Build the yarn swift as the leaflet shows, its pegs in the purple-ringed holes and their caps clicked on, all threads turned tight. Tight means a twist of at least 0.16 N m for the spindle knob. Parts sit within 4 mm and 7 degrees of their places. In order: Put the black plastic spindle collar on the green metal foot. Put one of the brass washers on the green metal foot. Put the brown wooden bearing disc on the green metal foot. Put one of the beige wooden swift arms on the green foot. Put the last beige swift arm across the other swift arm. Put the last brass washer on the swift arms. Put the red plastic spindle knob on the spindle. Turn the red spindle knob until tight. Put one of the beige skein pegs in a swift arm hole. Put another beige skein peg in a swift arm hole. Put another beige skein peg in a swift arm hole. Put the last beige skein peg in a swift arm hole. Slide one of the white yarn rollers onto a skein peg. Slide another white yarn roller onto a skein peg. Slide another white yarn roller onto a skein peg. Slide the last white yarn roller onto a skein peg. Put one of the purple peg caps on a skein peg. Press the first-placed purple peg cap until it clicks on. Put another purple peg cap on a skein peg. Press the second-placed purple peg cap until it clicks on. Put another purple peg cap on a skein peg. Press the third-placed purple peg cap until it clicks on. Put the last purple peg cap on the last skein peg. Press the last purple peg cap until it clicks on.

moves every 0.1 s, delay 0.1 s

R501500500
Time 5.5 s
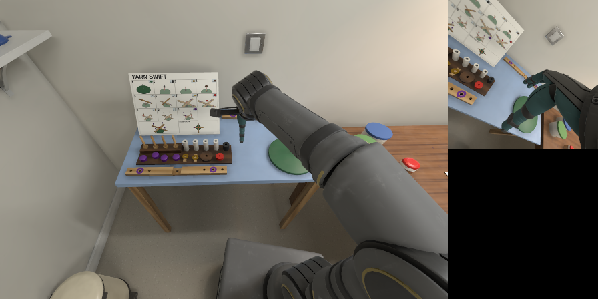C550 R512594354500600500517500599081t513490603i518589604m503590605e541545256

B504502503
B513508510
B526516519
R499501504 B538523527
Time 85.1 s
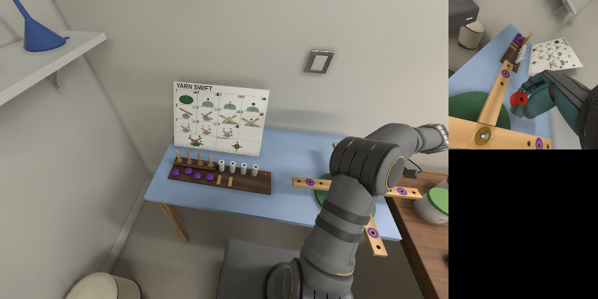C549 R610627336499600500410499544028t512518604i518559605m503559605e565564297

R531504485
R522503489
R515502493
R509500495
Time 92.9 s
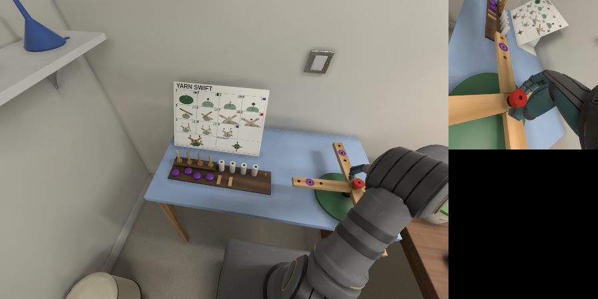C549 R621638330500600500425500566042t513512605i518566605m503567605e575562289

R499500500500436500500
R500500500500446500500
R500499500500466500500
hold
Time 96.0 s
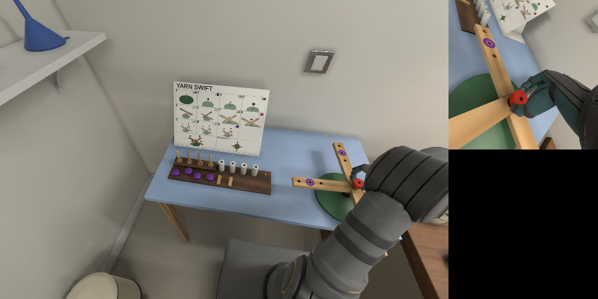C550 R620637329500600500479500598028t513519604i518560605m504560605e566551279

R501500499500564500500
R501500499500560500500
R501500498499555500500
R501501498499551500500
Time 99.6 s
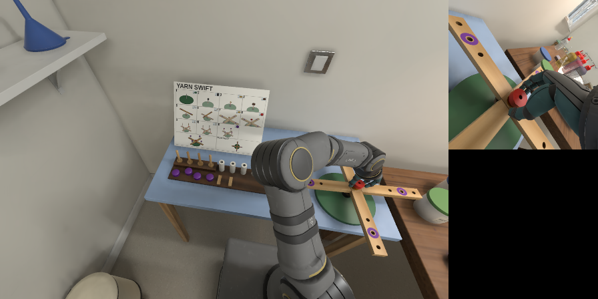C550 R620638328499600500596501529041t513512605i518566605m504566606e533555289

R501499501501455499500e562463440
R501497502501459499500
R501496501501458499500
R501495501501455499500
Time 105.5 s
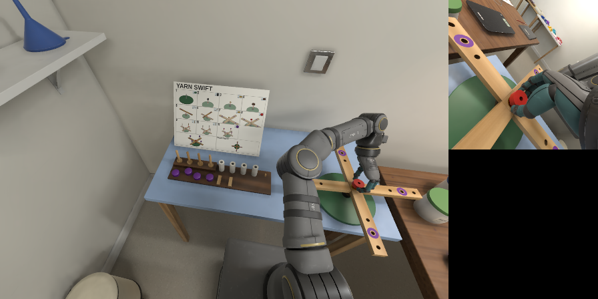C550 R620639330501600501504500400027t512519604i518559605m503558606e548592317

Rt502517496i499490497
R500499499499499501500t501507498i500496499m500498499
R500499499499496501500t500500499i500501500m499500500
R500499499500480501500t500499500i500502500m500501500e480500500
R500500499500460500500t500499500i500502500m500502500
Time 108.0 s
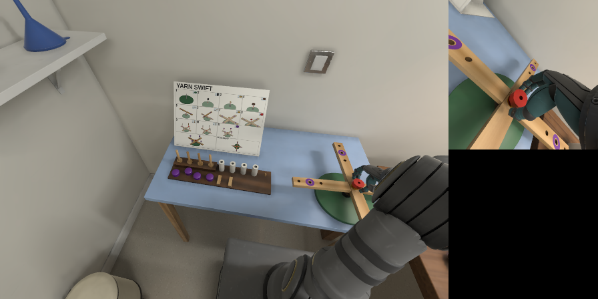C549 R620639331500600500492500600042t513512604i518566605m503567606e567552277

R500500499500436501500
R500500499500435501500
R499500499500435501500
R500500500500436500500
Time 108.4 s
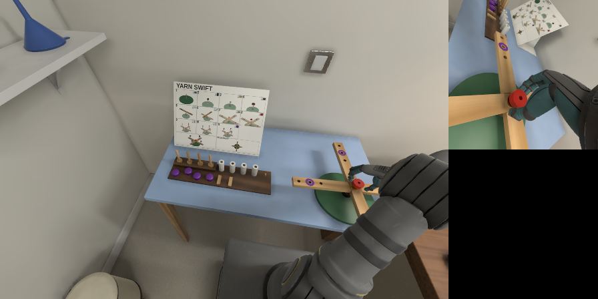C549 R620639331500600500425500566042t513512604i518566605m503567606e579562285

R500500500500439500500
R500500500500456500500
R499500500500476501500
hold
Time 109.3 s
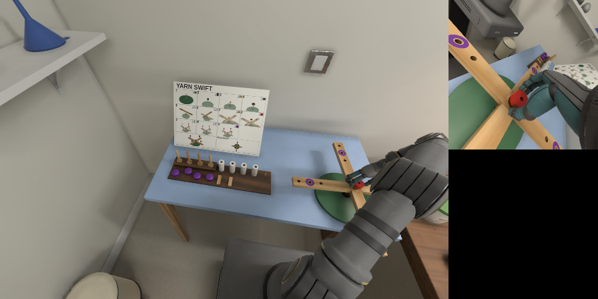C549 R620639330500600500400500503041t513513604i518566605m503566606e584572291

Rt500504500i500495500m500494500
Rt500499500i500495500m500494500
Ri500495500m500499499
Rt500503500i500498500m500498499
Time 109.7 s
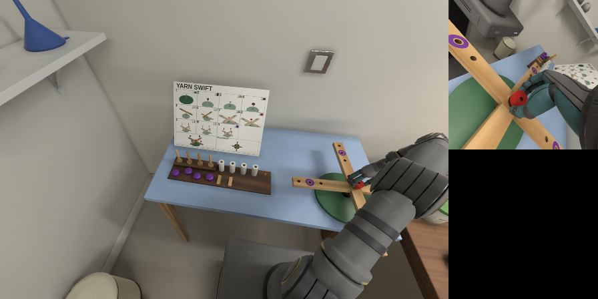C549 R620639330499600500400499503032t513516604i518560605m504560606e584572291

Rt501512498i499495499m500496499
Rt501519496i499490497m500493498
Rt501514497i499491497m500494498
R500499501500502500500t501514497i500490497m500493498
R500499501500519500500e494491496
R501499501500540499500
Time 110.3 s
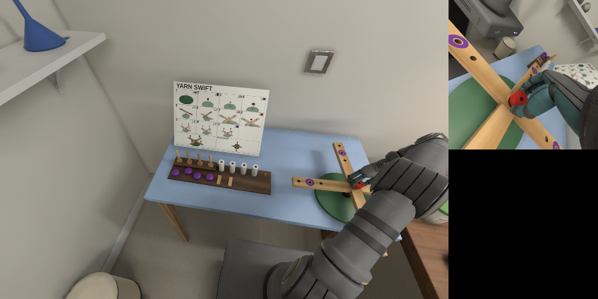C549 R620639330500600500400500505028t512518604i518558605m503559605e584571290

R501499500500557500500t502515497i499490498
R501499500500563500500t502516496i499489497m500493498
R501499500500565500500t502518496i499487497m500492498
R501499500500565500500t501520495i499486496
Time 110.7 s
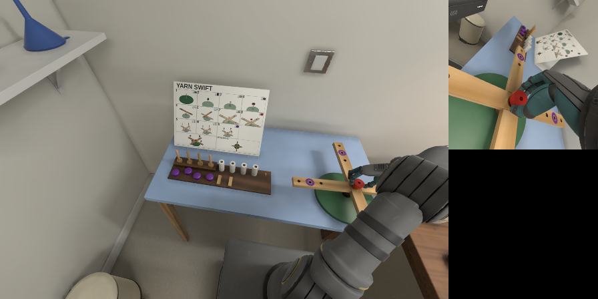C549 R620639331500600500417500556028t513518604i519559605m503559605e579563285

R501499500500566500500m501492497
R501500500500566500500i498486496
R501500499500565500500
R501500499500564500500
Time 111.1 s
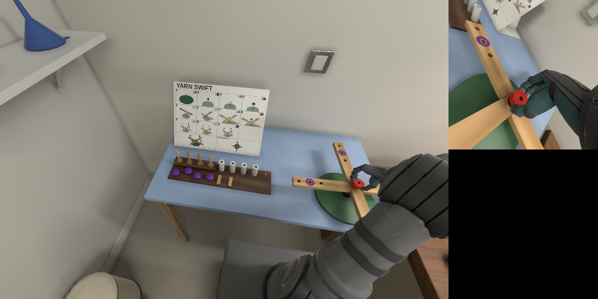C549 R620639331500600500480500598027t513518604i519559605m504558605e568552277

R501499499500557500500
R501500498499549500500
R501500498499542500500
R501501498499539500500
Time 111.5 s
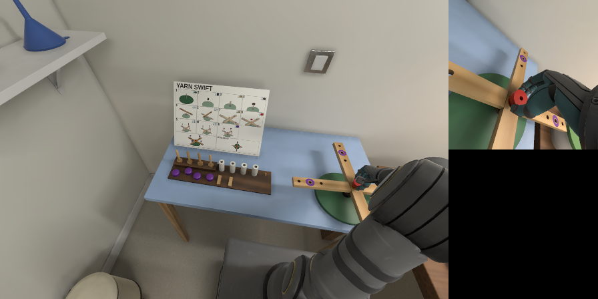C550 R620637328499600500553501585027t513519604i518560605m504559605e557545267

R501501499500538499500
R501500499500537499500
R502500498499539499500
R502500498498547499500
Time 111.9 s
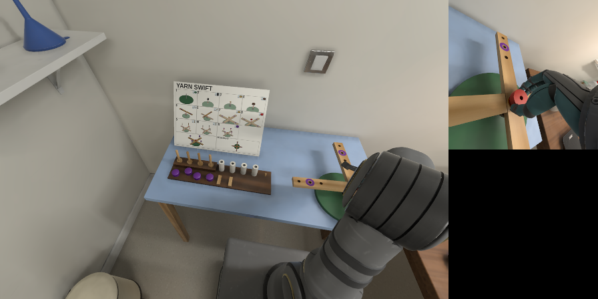C549 R620639331499600501585500552027t513520604i518560605m504559605e545548279

R502499499498556499500e438549567
R501498499498562499500
R501498499499564499500
R501499499498565499500
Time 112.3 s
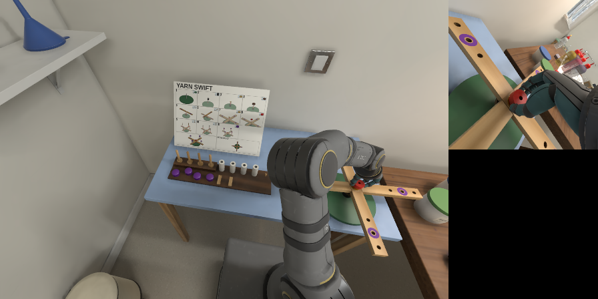C550 R621637328499600501600501500027t515519605i518559605m504558605e531559293

R501499499498565499500t498520494m500493498
R501499498498565500500
R500499498498565500500
R500499498498565501500
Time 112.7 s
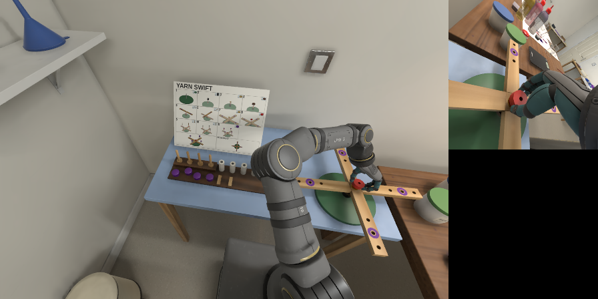C550 R621637329500600502572501431028t512518605i518558605m503558605e531578308

R499499498498561501500
R499499498499542501500
R499499498499521501500
hold
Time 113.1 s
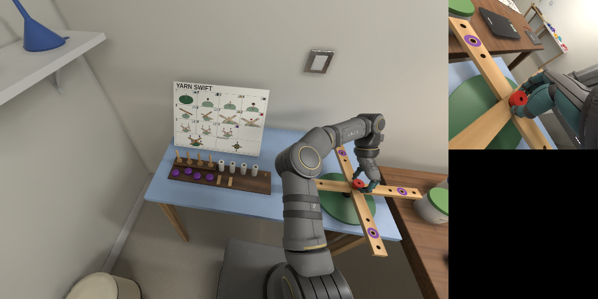C549 R621639330501600501506501400028t511518604i518558605m503558605e549588316

Rt503521494
R499499499499500501500
hold
hold
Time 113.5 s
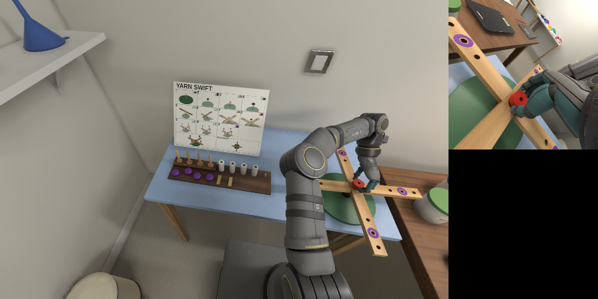C549 R621639330501600501504501400028t511518604i518558605m503558605e549588316

R499499499499498501500t502515497i499491498m500495499
R499500499499493500500t500504499i500497499m500498499
R499500499500475500500t500499500i500501500m500501500e475496500
R499500499500456500500t500499500i500501500m500502500
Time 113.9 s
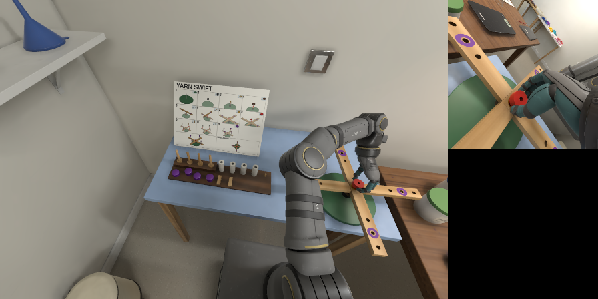C549 R621639330500600500508500400029t512517605i518558605m503558605e549588316

R499499500500442500500t499499500i500502500m500503500
R500499500499437500500t499498500i500502500m500503500
R500499500499435500500t500495500i500506500m500506500
R500500499499435499500t500495500i500506500
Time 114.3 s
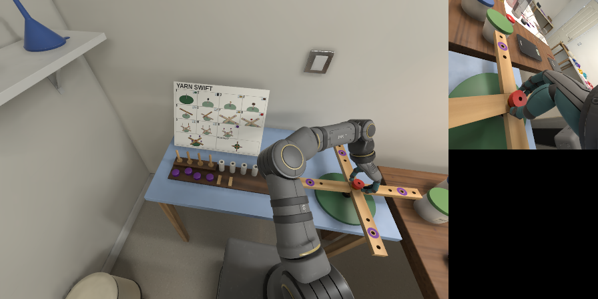C550 R621637329499600501575501434036t512514605i518562605m503563605e531578308

R500500499499435499500t501498500i500504500
R500501500500436499500t501500500
R501501500500436500500t501501500
R500502500500438500500
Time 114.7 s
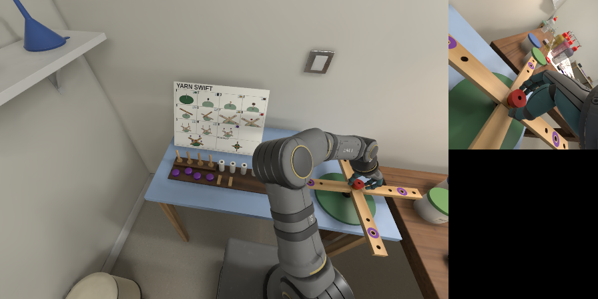C550 R621638328499600500600501495042t512511605i518566605m503566605e528564297

R501500500500447499500
R501498501501458499500
R501497502501467499500
R501497502501471500500
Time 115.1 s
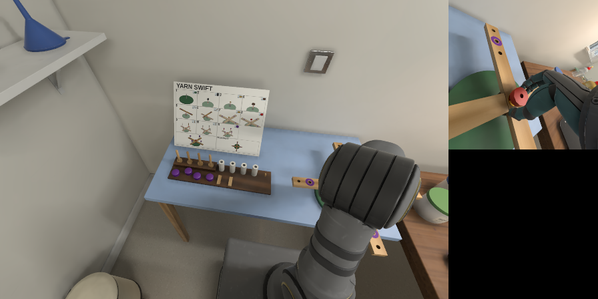C549 R620640330499600499585501552042t513512605i518566605m503566605e545548280

R501497501501470500500
R501497500500466500500
R500497501501463500500
R500498502501458500500
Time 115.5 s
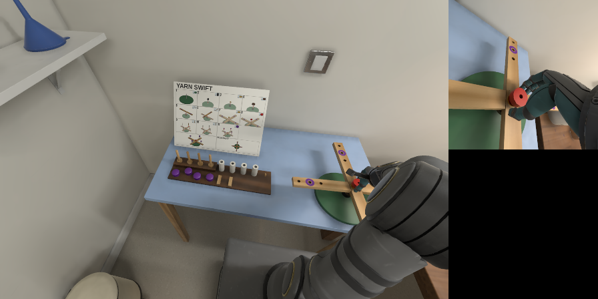C549 R620639330500600499561501579042t513512605i518566605m503566605e556546270

R500500502501450500500e523509509
R501500501501442500500
R501500500501437500500
R501500500501436500500
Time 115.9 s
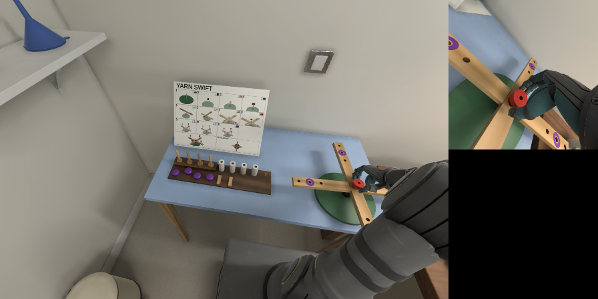C549 R620639331500600500496500600042t513512605i518566605m503566605e567550273

R500500499500436501500
R500500500500436501500
R500500499500436501500
R500500499500436500500
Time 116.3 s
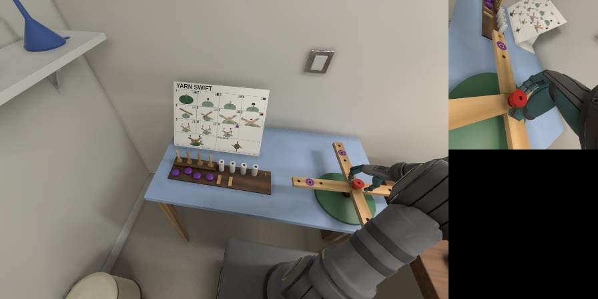C549 R621639331500600500428500569042t513512605i518566605m503566605e580560280

R499500500500436500500
R500500500500442500500
R500500500499462500500
R500500500499482500500
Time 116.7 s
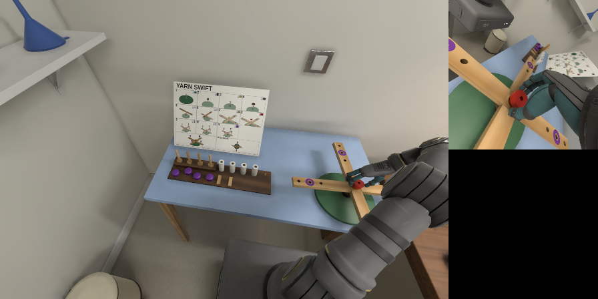C549 R620639330500600500401500512042t513512605i518566605m503566605e585569286

R500499500500495500500
hold
hold
hold
Rt500504500i500496500m501496500
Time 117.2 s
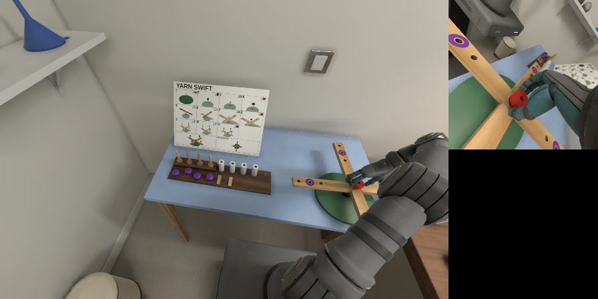C549 R621639330500600500400500503042t513512605i518566605m503566605e586571288

Rt500505500i500495500m501495500
Rt500505500i500495500m500495500
Rt500505500i500495500m500495500
Rt500505500i500494500m500495500
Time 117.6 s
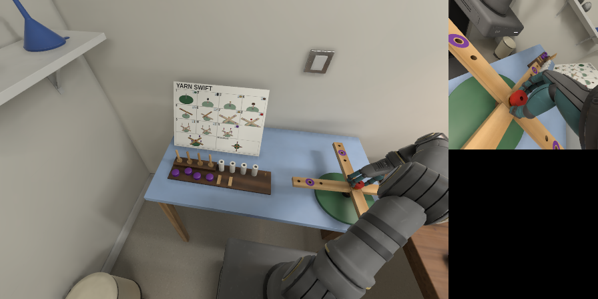C549 R620639330500600500400500503032t513517605i518561606m503561606e586571288

Rt500502500i500499500m500499500
Rt500506499i499496499m500498499
Rt501514497i499491498m500495498
Rt502521494i499486496m500492497
Rt501519494
R500500501500506500500t500514496i500489497m500493498
R500500501500525500500
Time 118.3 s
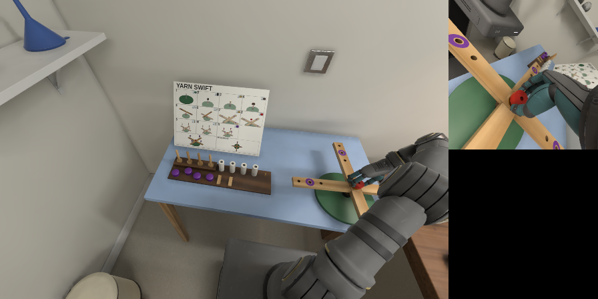C549 R621639330500600500400500504027t513520604i518559605m503560605e586571288

R500499501500546500500
R500499501500559500500t501517496i499488497m501493498
R500499501500564500500t501519495i499487497m501492498
R501499501500565500500t501521494i499486496
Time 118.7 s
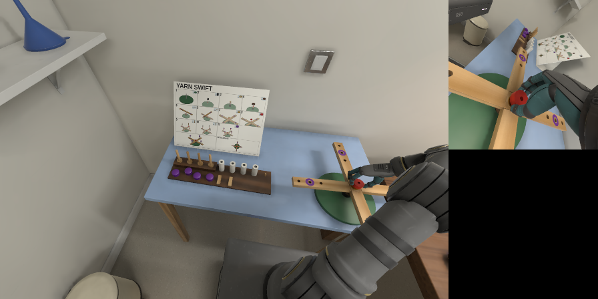C549 R620639331500600500420500560027t513519604i519559605m504559605e581561281

R501499501500566500500
R501499500500566500500
R502499500500566500500
R502500500500566500500
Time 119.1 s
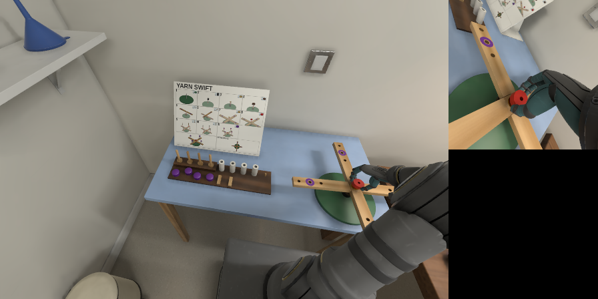C550 R620637329500600500484500599027t513519604i519558605m504559605e570549270

R502500499500563500500
R502500499500554500500
R502500498499545500500e475493498
R502500498499540500500
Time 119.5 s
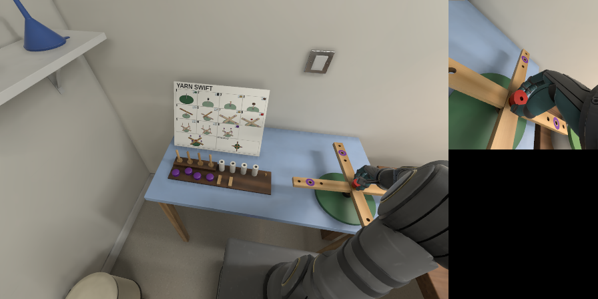C550 R620637329499600500549501587027t513520604i519559605m504559605e560545266

R502500498499537499500
R502500498500535499500
R502500498500534499500
R502500498499536500500e463510535
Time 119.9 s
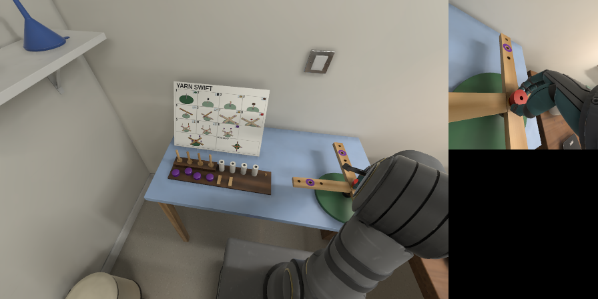C550 R620637329499600500578501563027t513520604i519559605m504560605e554545269

R502500498499544500500
R502499498498554499500
R502499498498561498500
R502498498498564498500
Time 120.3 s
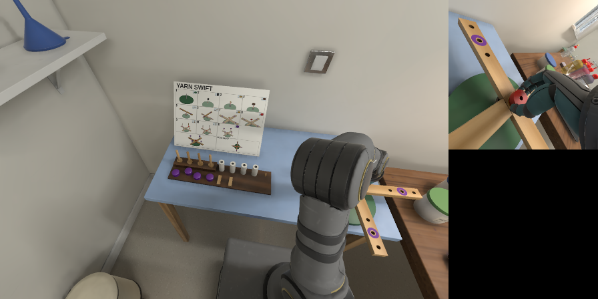C550 R620638329499600500600501505027t514519604i519559605m504559605e534555289

R501499498499565499500
R501499498499566500500
R501499498499566500500
R500499497499566500500
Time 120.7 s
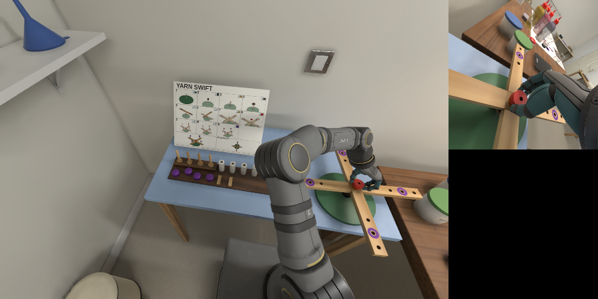C550 R621637329500600501575501434027t513519604i519558605m504559605e533573306

R500499497499565500500
R499499498499563501500t503521494
R499499498498546501500
hold
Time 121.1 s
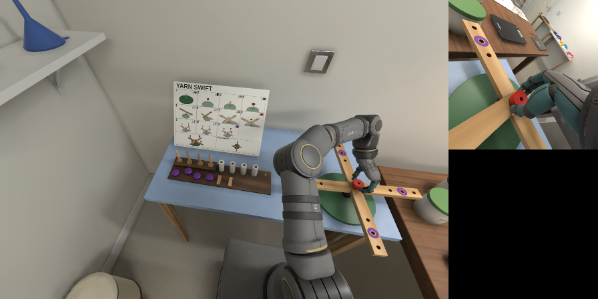C550 R621639331501600501511501401027t513519604i519558605m504559605e548585315

R499499498499509501500
hold
hold
R499499499499498501500t502517495i498490497m500494498
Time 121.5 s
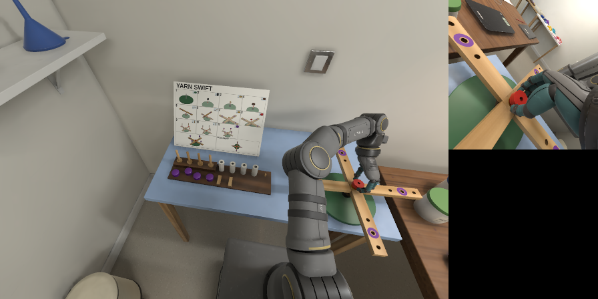C549 R621639331500600501503501400027t513519604i519558605m504559605e550586315

R499500499499493500500t501507499i499496499m500498499
R499500499500474500500t500499500i500501500m500501500
R499499499500453500500t500499500
R499499499500438500500t499499500i501502500m500502500e447473484
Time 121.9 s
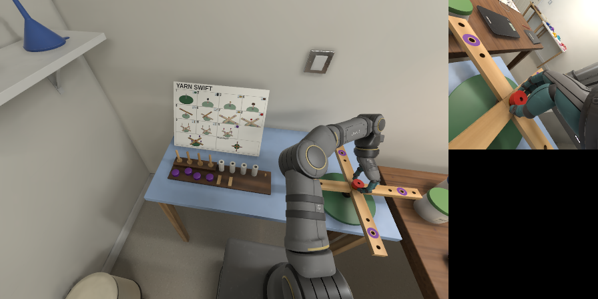C549 R621639331500600501528501404031t514516605i519559605m504560605e544583314

R499499499499432500500t499499500i501502500m500503500
R500500499499430500500t499496500i500505500m500505500
R500500499499429500500t499496500i499506500m500505500
R500500499499430499500t499497500m500504500
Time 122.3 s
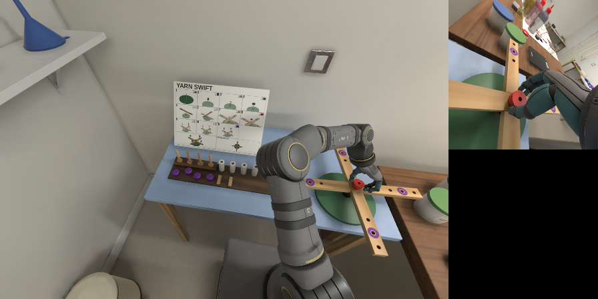C550 R621637328499600500590501456039t513513605i519564605m504564605e531568301

R500500500500432499500i499502500
R500501500500440499500
R500501501500449500500t500501500
R500501501501456500500
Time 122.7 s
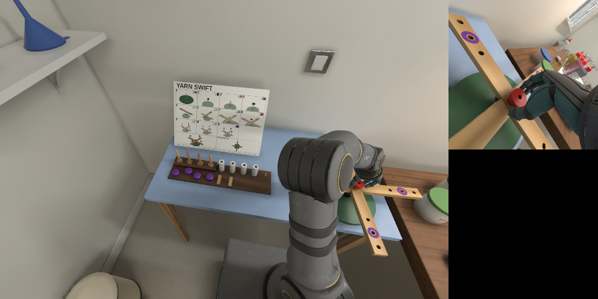C550 R621638328499600499596501528042t513512605i518566605m504566605e540550283

R500499501501461500500
R501497501501466500500
R501496501501470499500
R501497501500472500500
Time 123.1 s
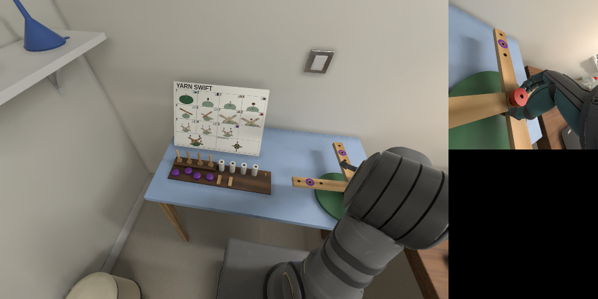C549 R620639330500600500576501564041t513513605i518566605m504566605e553546272

R500498500500473500500
R500499501500467500500
R500499501501457500500
R501499501501447500500
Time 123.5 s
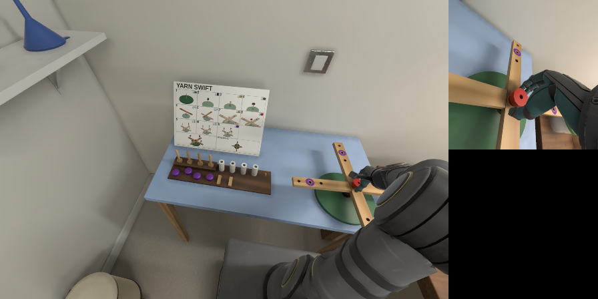C549 R620639330500600499553501585041t513513605i518566605m504566605e558546268

R502499501502439500500
R501500501501434501500
R501500500501431501500
R500500500500430500500
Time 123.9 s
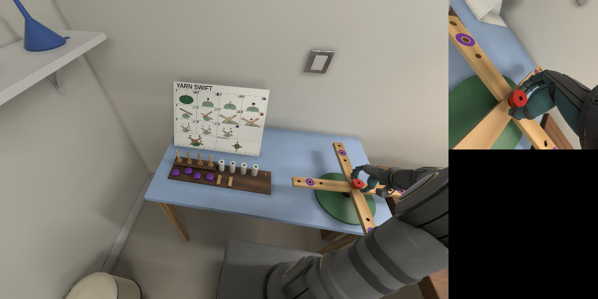C549 R620639331500600500474500596041t513513605i518566605m504566605e573552272

R500500499500431500500
R500501499500431500500
R500501499500431501500
R500500500500436501500
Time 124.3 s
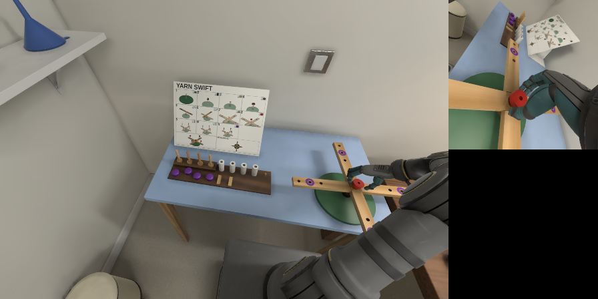C549 R620639331501600500416500554041t513513605i518566605m504566605e583561277

R500499500499456501500
hold
hold
hold
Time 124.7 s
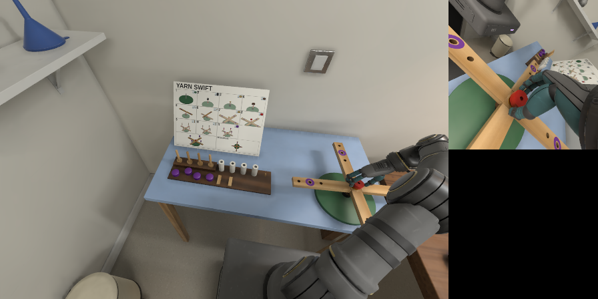C549 R620639330500600500400500508041t513513605i518566605m504566605e589571284

hold
Rt500504500i500497500m500496500
Rt500506500i500495500m500495500
Rm500495500
Rt500505500i500495500m500495500
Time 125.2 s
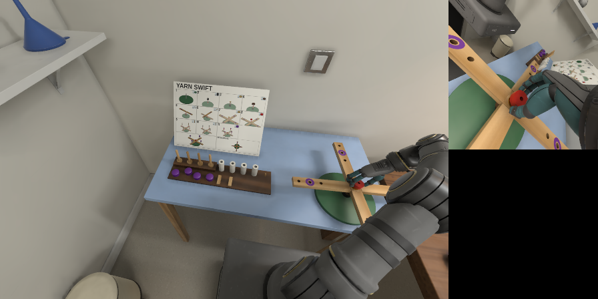C549 R620639330500600500400500508032t513517605i518562605m504562605e589571284

Rt500505500i500495500m500499500
Rt500505499i500497499m500498499
Rt501512497i499493498m500496498
Rt501519494i499488497m500493498
R500500500500505500500t502520494m500493498
R500500500500523500500t502520494i500487497m500492498e493486492
R500500501500543499500
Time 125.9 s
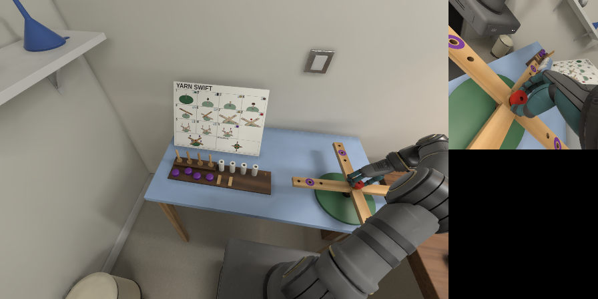C549 R620639330500600500401500512028t513520604i518560605m503561605e588570283

R500500501500557499500
R500499500500562500500i499487497
R500499500500563500500
R500500500500563500500
